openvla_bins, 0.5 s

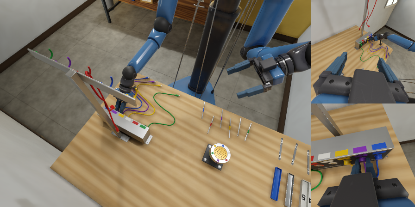R -208 41 862, -32 89 32, -88 -41 26, 18. L 281 -75 531, -85 33 42, -9 -87 48, 94. Base. Camera 831, -3 -49 -87

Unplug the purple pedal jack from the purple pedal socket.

139 110 138 128 128 128 1 128 128 128 128 128 128 255 128 128 128
